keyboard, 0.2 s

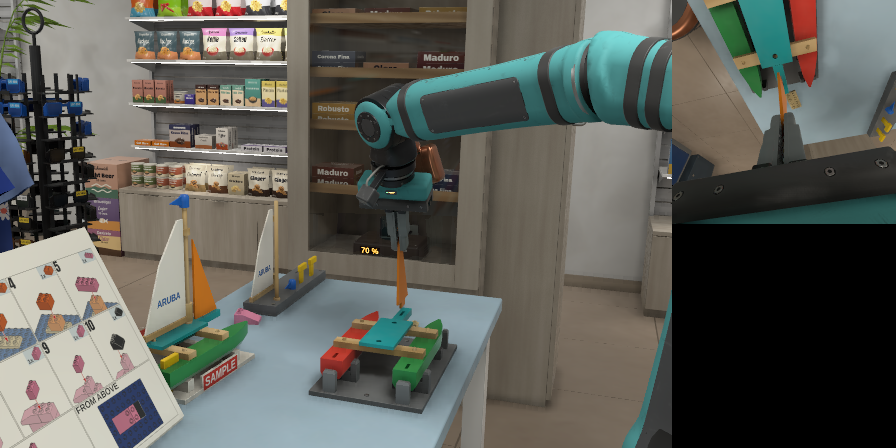R 109 293 1205, 12 94 32, -94 1 34, 3. Base. Camera 1258, 0 21 98, 100 -1 0

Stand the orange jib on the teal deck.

> f1 x3
